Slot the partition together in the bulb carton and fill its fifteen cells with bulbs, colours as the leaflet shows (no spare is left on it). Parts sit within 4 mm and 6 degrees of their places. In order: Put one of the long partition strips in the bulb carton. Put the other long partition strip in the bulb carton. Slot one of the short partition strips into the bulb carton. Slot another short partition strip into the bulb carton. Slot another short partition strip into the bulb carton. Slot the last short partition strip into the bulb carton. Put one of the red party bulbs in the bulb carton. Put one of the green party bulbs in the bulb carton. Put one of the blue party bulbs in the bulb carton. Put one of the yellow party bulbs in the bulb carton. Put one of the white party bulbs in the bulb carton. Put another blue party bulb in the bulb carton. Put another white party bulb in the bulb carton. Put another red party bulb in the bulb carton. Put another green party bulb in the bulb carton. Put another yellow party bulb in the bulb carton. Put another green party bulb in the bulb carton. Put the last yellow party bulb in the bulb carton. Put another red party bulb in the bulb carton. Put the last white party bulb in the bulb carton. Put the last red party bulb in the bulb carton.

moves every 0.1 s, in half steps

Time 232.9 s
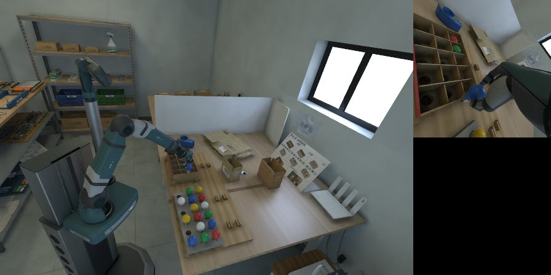C531 R490711515513599498557494582025t515520624i516574626m506545563e421608439

R497500611503486500500
R497502608501488498500
R497502605501488498500
R497506600501490498500
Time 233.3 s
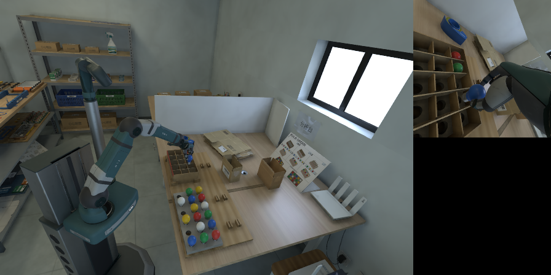C531 R490711537514599499549494587025t515520624i516574626m506545563e425616451

R498520580501492498500
R499534554
R498538527502498501500
R498534509
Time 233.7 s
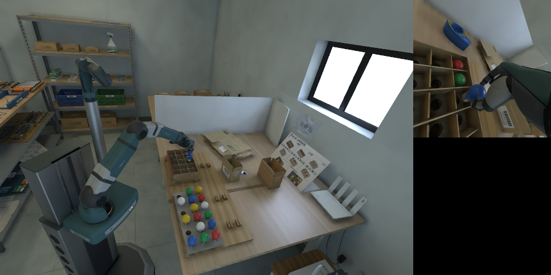C531 R490717550513599500545494589025t515520624i516574626m506545563e428624459

R497520500501500498500
R498506499
hold
hold
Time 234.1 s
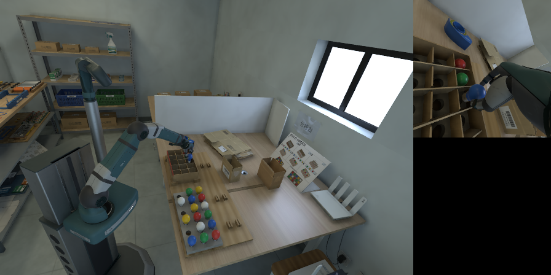C531 R490720550514599501545493589025t515520624i516574626m506545563e429625460

R501514498
R503528500
R503540500
R500542500503500500500
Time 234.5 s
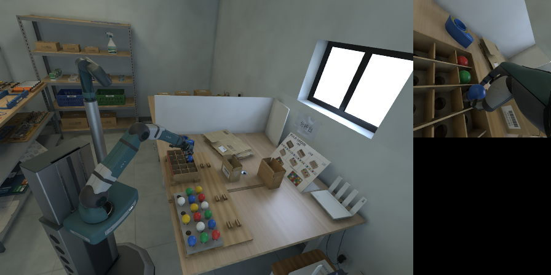C531 R490725550514599501545493589025t515520624i516574626m506545563e430627461

R498534499
R500524500500500500500
hold
hold
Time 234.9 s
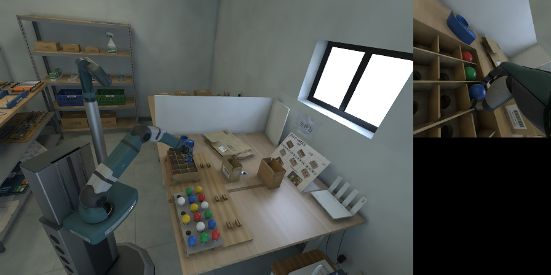C531 R490730550514599501545492589025t515520624i516574626m506545563e431630463

hold
R500500497
hold
Rt501504499i500496499
R500498500t500499500i500499500
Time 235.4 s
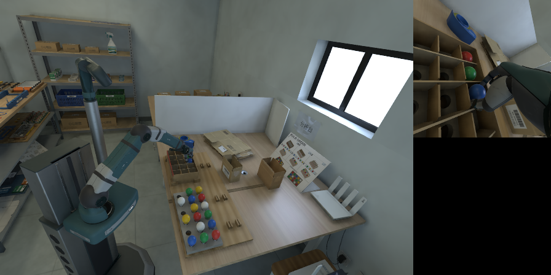C531 R490730550514599501546492589025t515520624i516574625m506545563e431630463

R500496500t500498500i500502500
Rt499496500i500504500
R500496500
R500496500t500497500
